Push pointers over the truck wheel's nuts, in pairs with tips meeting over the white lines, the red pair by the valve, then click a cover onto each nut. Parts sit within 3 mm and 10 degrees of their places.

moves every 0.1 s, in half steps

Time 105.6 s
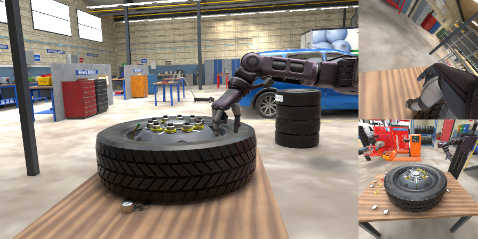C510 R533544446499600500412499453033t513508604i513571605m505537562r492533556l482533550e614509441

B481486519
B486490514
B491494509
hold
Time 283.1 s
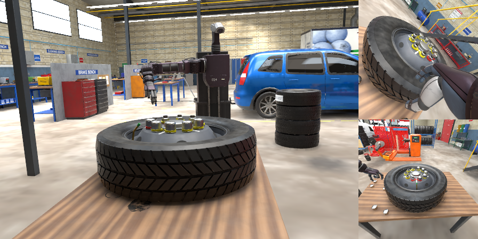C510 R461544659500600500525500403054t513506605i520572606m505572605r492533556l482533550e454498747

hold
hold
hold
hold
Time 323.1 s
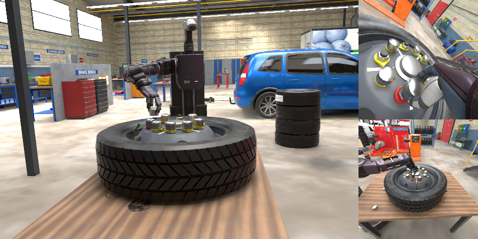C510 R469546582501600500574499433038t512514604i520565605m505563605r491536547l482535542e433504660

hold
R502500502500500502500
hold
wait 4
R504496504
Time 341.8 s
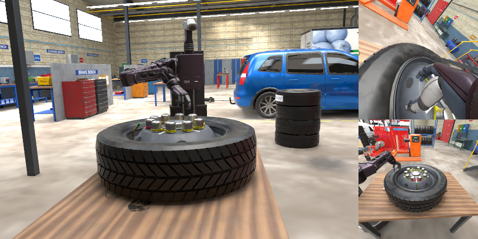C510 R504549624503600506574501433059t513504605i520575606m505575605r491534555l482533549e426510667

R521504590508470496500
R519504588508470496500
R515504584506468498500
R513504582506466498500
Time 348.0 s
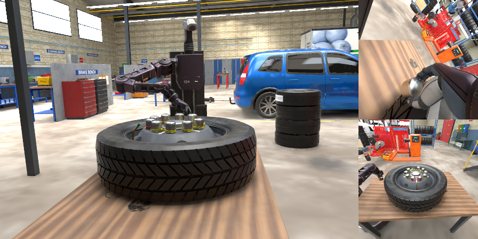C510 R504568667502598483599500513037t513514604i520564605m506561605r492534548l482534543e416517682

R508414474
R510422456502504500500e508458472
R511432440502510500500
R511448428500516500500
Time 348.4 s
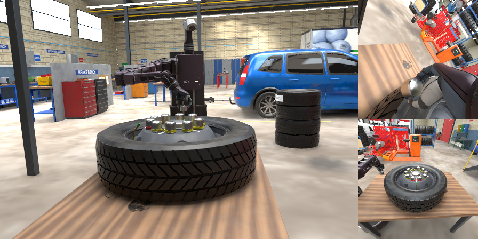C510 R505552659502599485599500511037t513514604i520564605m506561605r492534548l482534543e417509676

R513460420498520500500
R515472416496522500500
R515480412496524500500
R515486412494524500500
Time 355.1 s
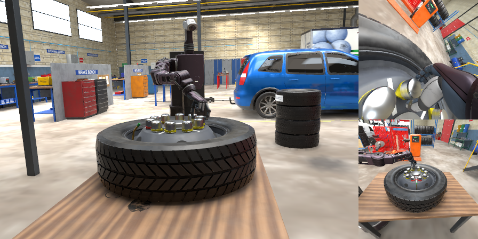C510 R521554573490598486589502454054t512506604i520572605m506572605r492534555l482533548e473508647

R500450504
R502436504t500489500i500511500m500512500
R502422502t500483499i500516499m500517500l500500501
R502422502
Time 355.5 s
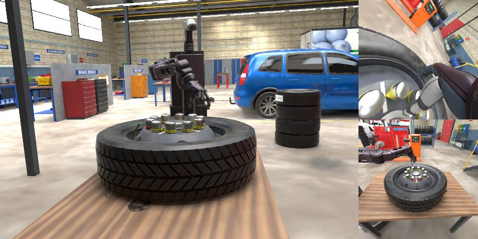C510 R521540573490598485589502454080t512493604i520585605m506585605r492534555l482533550e472502646

R502430502
R502446502i500502500
R502462502
R502476502
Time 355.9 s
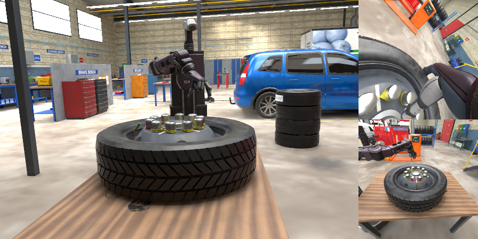C510 R521531573490598486589502454081t512489603i520589604m506589605r492534555l482533550e473497646

R502484502
R502490502
hold
hold
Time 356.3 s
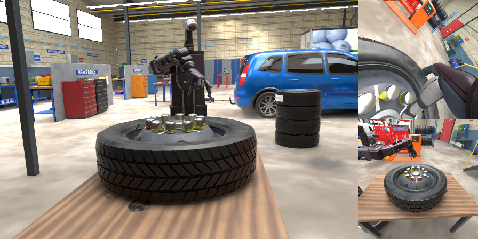C510 R521529573490598486589502454081t512489603i520589604m506589605r492534555l482533550e473495646

hold
hold
hold
hold
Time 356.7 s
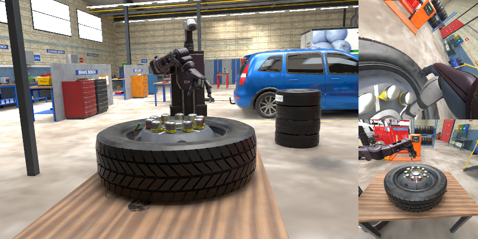C510 R521529573490598486589502454081t512489603i520589604m506589605r492534555l482533550e473495646

hold
hold
hold
hold
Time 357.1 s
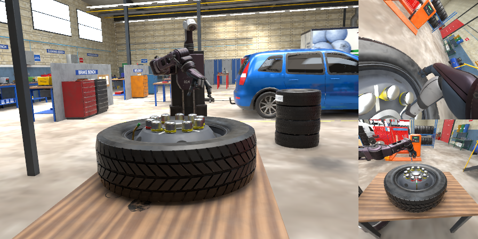C510 R521529573490598486589502454081t512489603i520589604m506589605r492534555l482533550e473495646

done
